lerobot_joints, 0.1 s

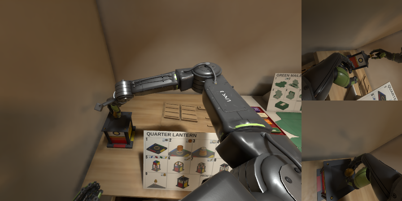R joints 93 31 -102 100 58 -59 62, 539 -58 230, 0 -1 -100, 95 32 0, 28, tips 15 26 124, 24 70 126, 6 68 125, -10 43 56, -22 42 51. L joints -48 11 -4 125 118 -22 -12, 272 99 152, 42 -90 8, -88 -39 26, 26, tips 15 -27 124, 21 -67 125, 4 -67 126, -12 -68 122, -27 -70 109. Torso joints 466. Base. Camera 95 -38 682, 67 -34 -66, -45 -89 0
{"right_j1.pos": 93.5, "right_j2.pos": 31.0, "right_j3.pos": -101.6, "right_j4.pos": 100.3, "right_j5.pos": 58.3, "right_j6.pos": -58.9, "right_j7.pos": 62.3, "right_grip.pos": 29, "right_thumb_x.pos": 15.0, "right_thumb_y.pos": 25.8, "right_thumb_z.pos": 124.2, "right_index_x.pos": 23.8, "right_index_y.pos": 69.5, "right_index_z.pos": 125.7, "right_middle_x.pos": 6.1, "right_middle_y.pos": 68.1, "right_middle_z.pos": 125.2, "right_ring_x.pos": -10.4, "right_ring_y.pos": 42.5, "right_ring_z.pos": 56.1, "right_little_x.pos": -21.9, "right_little_y.pos": 41.6, "right_little_z.pos": 51.2, "left_j1.pos": -48.5, "left_j2.pos": 10.7, "left_j3.pos": -3.8, "left_j4.pos": 124.5, "left_j5.pos": 118.1, "left_j6.pos": -21.9, "left_j7.pos": -12.3, "left_grip.pos": 27, "left_thumb_x.pos": 15.0, "left_thumb_y.pos": -26.6, "left_thumb_z.pos": 124.4, "left_index_x.pos": 20.9, "left_index_y.pos": -67.3, "left_index_z.pos": 125.0, "left_middle_x.pos": 4.1, "left_middle_y.pos": -67.0, "left_middle_z.pos": 125.7, "left_ring_x.pos": -12.4, "left_ring_y.pos": -68.1, "left_ring_z.pos": 121.7, "left_little_x.pos": -27.4, "left_little_y.pos": -69.8, "left_little_z.pos": 109.0, "t1.pos": 466.1, "forward.pos": 0.0, "left.pos": 0.0, "turn_left.pos": 0.0}

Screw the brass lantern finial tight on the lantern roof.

{"right_j1.pos": 95.3, "right_j2.pos": 33.7, "right_j3.pos": -103.8, "right_j4.pos": 96.7, "right_j5.pos": 73.2, "right_j6.pos": -45.7, "right_j7.pos": 33.3, "right_grip.pos": 33, "right_thumb_x.pos": 14.8, "right_thumb_y.pos": 24.5, "right_thumb_z.pos": 124.2, "right_index_x.pos": 23.8, "right_index_y.pos": 71.2, "right_index_z.pos": 125.7, "right_middle_x.pos": 6.0, "right_middle_y.pos": 69.6, "right_middle_z.pos": 125.6, "right_ring_x.pos": -10.5, "right_ring_y.pos": 41.7, "right_ring_z.pos": 57.4, "right_little_x.pos": -21.3, "right_little_y.pos": 41.2, "right_little_z.pos": 51.6, "left_j1.pos": -48.7, "left_j2.pos": 11.3, "left_j3.pos": -4.0, "left_j4.pos": 125.3, "left_j5.pos": 118.0, "left_j6.pos": -21.0, "left_j7.pos": -11.7, "left_grip.pos": 27, "left_thumb_x.pos": 15.2, "left_thumb_y.pos": -26.5, "left_thumb_z.pos": 124.4, "left_index_x.pos": 20.9, "left_index_y.pos": -67.2, "left_index_z.pos": 125.5, "left_middle_x.pos": 4.1, "left_middle_y.pos": -67.0, "left_middle_z.pos": 125.7, "left_ring_x.pos": -12.5, "left_ring_y.pos": -67.4, "left_ring_z.pos": 121.7, "left_little_x.pos": -27.4, "left_little_y.pos": -69.7, "left_little_z.pos": 108.9, "t1.pos": 461.4, "forward.pos": 0.1, "left.pos": 0.0, "turn_left.pos": 0.0}
